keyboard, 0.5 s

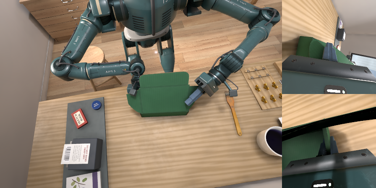R -55 654 214, 2 82 -58, -100 1 -2, 9. L 147 547 193, -70 45 -55, -54 -84 -1, 0. Base. Camera 680, -8 91 40, 100 9 0

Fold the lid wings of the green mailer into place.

R> x8 L> a7 r1 s19 q1
